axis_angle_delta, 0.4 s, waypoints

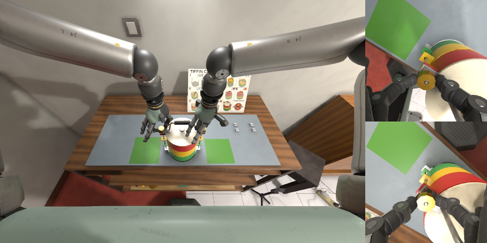R 458 -95 231, -1 1 -100, -68 73 1, 21, tips 0 -21 144, 23 88 141, 0 18 146, -23 79 144. L 457 98 231, 0 0 -100, 51 -86 0, 21, tips 0 20 145, 23 -84 143, 0 -18 146, -23 -86 142. Base. Head 0 52. Camera 131 0 697, 61 0 -79, 0 -100 0

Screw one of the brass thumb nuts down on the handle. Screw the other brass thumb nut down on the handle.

right position: 0.0 0.0 0.0; rotation: 0.00 0.01 1.00 16.9; gripper: 2.3; thumb: 0.0 -0.1 0.0; index: 0.0 0.2 -0.1; middle: 0.0 0.1 0.0; ring: 0.0 0.3 -0.1
left position: 0.0 0.0 0.1; rotation: 0.00 0.00 1.00 16.7; gripper: 2.4; thumb: 0.0 0.2 0.0; index: 0.0 0.0 0.0; middle: 0.0 -0.1 0.0; ring: 0.0 -0.1 -0.1
base: 0.0 0.0 0.0
head: 0.1 0.0
